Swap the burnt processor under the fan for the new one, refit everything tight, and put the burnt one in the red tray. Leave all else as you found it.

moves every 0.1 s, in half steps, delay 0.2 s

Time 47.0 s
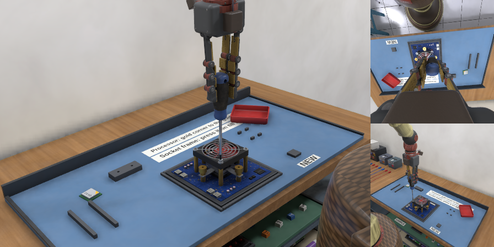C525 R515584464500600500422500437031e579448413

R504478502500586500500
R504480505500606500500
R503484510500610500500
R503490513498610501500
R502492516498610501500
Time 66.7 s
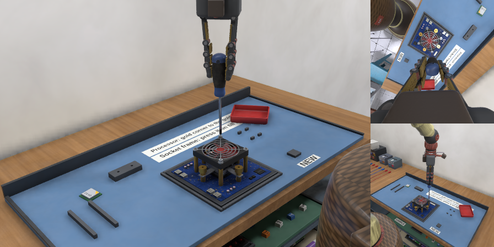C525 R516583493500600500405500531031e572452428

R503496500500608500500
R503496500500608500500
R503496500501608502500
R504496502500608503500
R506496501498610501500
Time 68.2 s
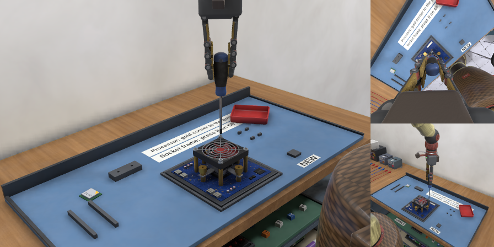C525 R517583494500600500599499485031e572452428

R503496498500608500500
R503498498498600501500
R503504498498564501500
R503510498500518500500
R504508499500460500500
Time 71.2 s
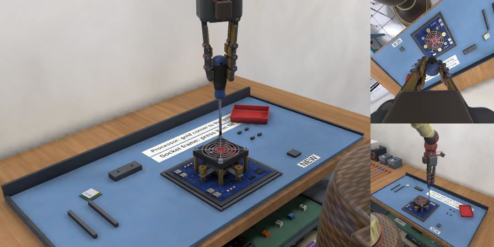C525 R517584493500600500404500471031e572452428

hold
hold
R504492499
R504486499500508500500
R503486500498544501500
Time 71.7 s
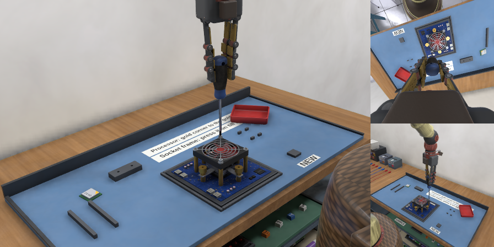C525 R517584493500600500412500453031e572452428

R500490500498584501500
R501496502500604500500
R501496502500608500500
R503496500500608500500
R503496500500608500500
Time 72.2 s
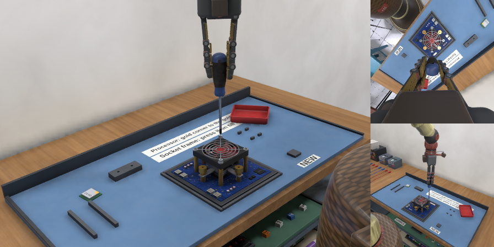C525 R516583493500600500401500512031e572452428

R503496500501608502500
R503496500501608502500
R504496499500608500500
R506496501498608501500
R504496502498608501500
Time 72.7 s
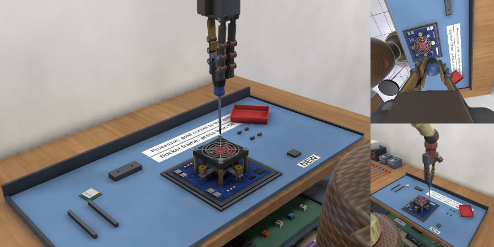C525 R516582493500600500456500590031e572452427

R504496499498610501500
R504496499500610500500
R504496499500608500500
R504496499500608500500
R504496499498608501500
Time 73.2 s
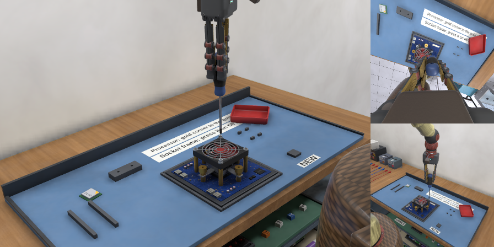C525 R517582494500600500551500586031e572452428

R503496498498608501500
R503496498500608500500
R503498498500608500500
R503498498501608502500
R504496499501610502500
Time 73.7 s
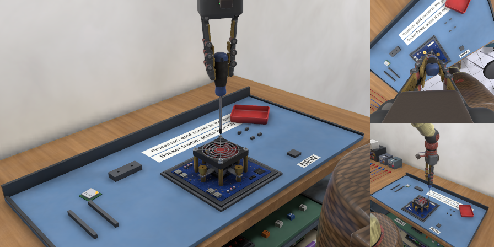C525 R517582493501600500600499504031e572452428

R503494498498610501500
R505496496498608501500
R503498498500600500500
R503504498500564500500
R502510499500518500500
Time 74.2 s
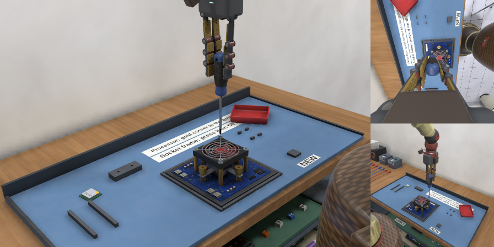C525 R517582493500600500551500414031e573452427

R503508500500460500500
R504500499500416500500
R504498499500396500500
R504498499500392500500
R503498500500390500500
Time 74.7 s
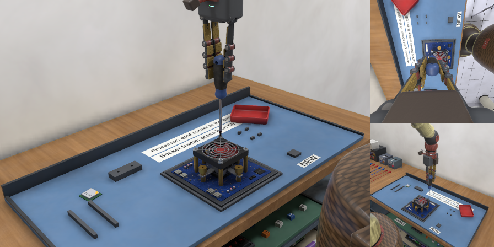C525 R517584493500600500574500433031e572452428

R503498500500390500500
R503498500500392500500
R502498499500392500500
R500498500500392500500
R500498500500392500500
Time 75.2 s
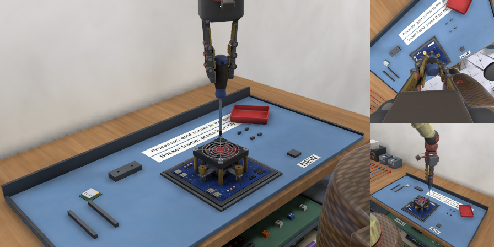C525 R517584494500600500597500525031e572452428

R502498499500392500500
R502498499500392500500
R502498499500390500500
R502498499500390500500
R502498499500392500500
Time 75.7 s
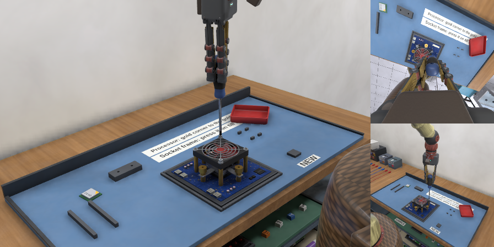C525 R517584494500600500531500595031e572453428

R503498498500392500500
R502498496500392500500
R502498496502392499500
R503498498502392499500
R503498498500392500500
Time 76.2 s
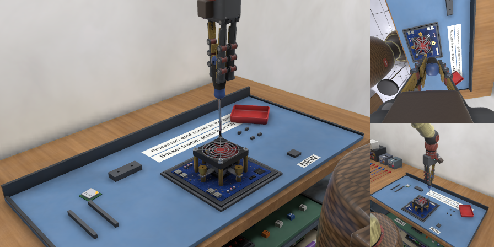C525 R516584493500600500438500578031e572453428

R504498499500392500500
R503498498500390500500
R503498498500390500500
R503498498500398500500
R503498498500436500500
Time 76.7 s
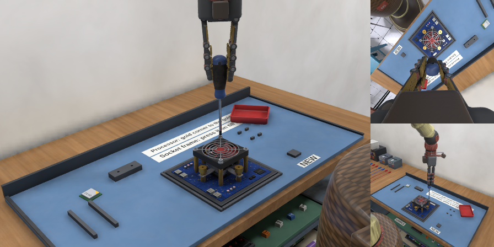C525 R517584493500600500401500490031e572453428

R503498498500476500500
hold
hold
R503492500
R503486500500508500500
R503484500500546500500
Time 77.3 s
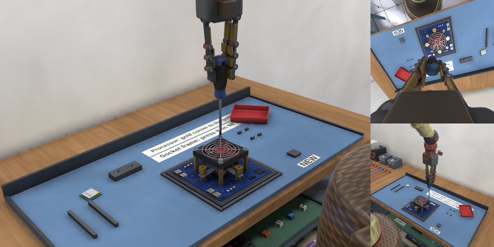C525 R517584493500600500412500453031e572453428

R502490499498586501500
R503496500498606501500
R503498500500610500500
R503496500500612500500
R503496500500612500500
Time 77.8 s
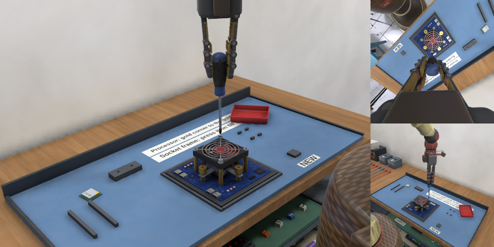C525 R517582493500600499400500503031e572452428

R503496500500610500500
R503498500500604500500
R503504500500566500500
R503508500500518500500
R503506500501458502500
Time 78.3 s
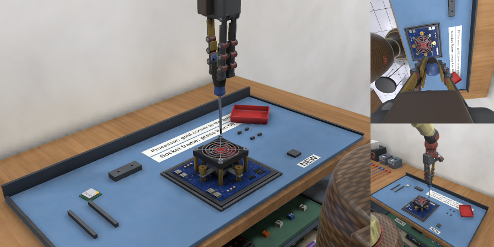C525 R516582493500600500455500589031e572452428

R503500498500414500500
R503498498500394500500
R503498498500390500500
R503498498500388500500
R505498496500388500500
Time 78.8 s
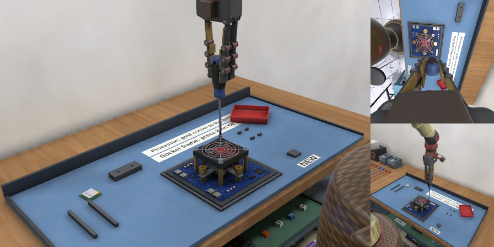C525 R516584493500600500419500559031e572453428

R505498496500388500500
R505498496500396500500
R503498498500434500500
R503498498500476500500
R503498498500496500500
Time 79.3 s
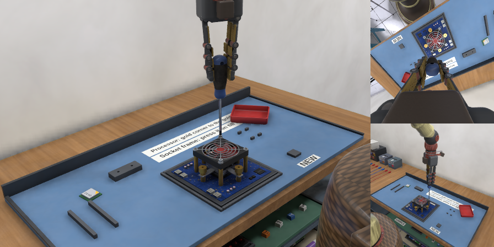C525 R517584493500600500410500457031e572453428

hold
R503496500
R503480500
R501464504500506500500
R498464520503520498500
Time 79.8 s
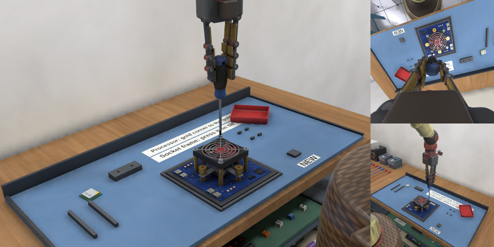C525 R517584493500600500412500453031e572452428

R493480536506534495500
R486496557512548493500
R478502570518560494500
R479504574519566495500
R479502574520566497500
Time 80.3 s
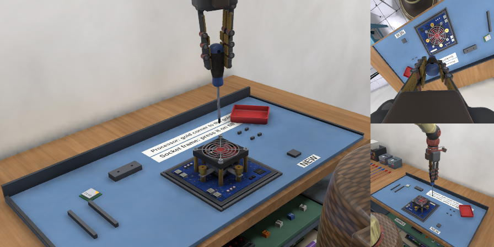C525 R515579500504600504403505475031e570453430

R481502573523566497500
R481504573524566499500
R480512566526562500500
R481522558526554500500
R483544536524538499500
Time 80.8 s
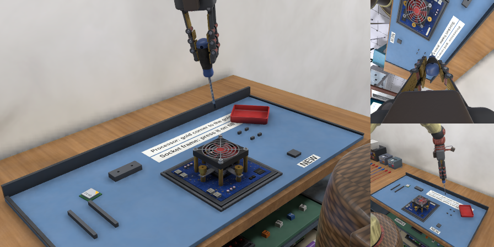C525 R508581520515597517407508535031e560460440

R484564515522524496500
R485580494519512492500
R486580485515504493500
R493568485509498495500
R497548490503498498500
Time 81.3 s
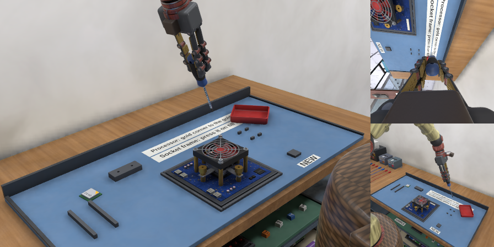C525 R503597528526591531423500564031e546473447

R495532486497500502500
R487526477492500506500
R478528469487500510500
R473538462485498514500
R475544464482498516500
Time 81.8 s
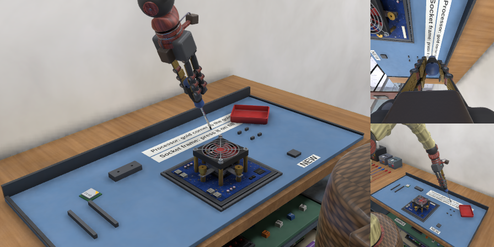C525 R500607525526591532423500564031e542477448

R480548468481500515500
R482550471481500515500
R483552472481500515500
R484552477484500515500
R490552480484500515500
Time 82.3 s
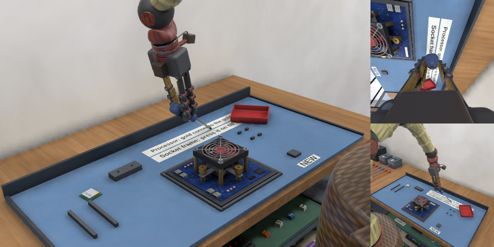C525 R493619516516597519423500563031e540480450

R493546485484500512500
R496540488487500510500
R497534492489500509500
R499530493489500509500
R501528494491500507500
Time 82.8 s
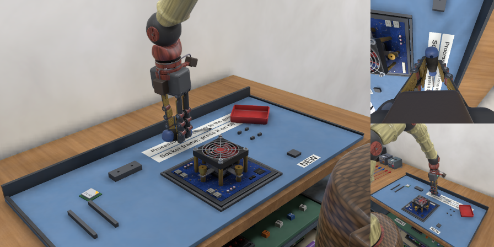C525 R490632512506600507423500563031e538487456

R501524494493500508500
R502514496
Re490504520
hold
hold
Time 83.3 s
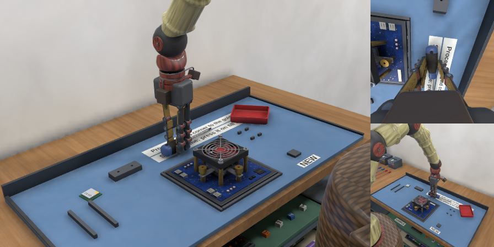C525 R489639511500600501423500563031e538491459

R503500498498500501514
hold
hold
R502500499
hold
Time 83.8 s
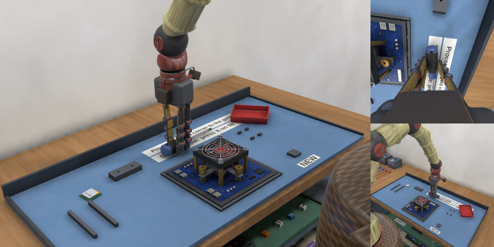C525 R489639511500600501423500563034e537490460

hold
hold
hold
hold
R502482499
